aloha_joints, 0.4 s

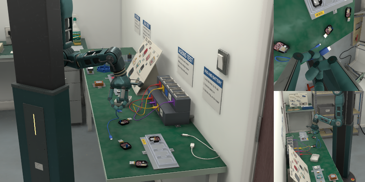R joints 86 -9 114 13 -89 105, 63 -286 127, -42 -12 -90, -89 25 38, 7, tips 0 -7 146, -18 -11 98, -6 3 147. Torso joints 836. Base. Camera -1230 -1051 775, 83 43 -35, 46 -89 1
[1.497, -0.165, 1.998, 0.231, -1.548, 1.826, 0.05, 0.000, -0.007, 0.146, -0.018, -0.011, 0.098, -0.006, 0.003, 0.147, 0.836, 0.000, 0.000, 0.000]

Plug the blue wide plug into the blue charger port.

[1.100, -0.159, 2.225, 0.044, -1.816, 2.037, 0.06, 0.000, 0.006, 0.138, -0.019, -0.011, 0.099, 0.009, -0.005, 0.135, 0.836, 0.000, 0.000, 0.000]
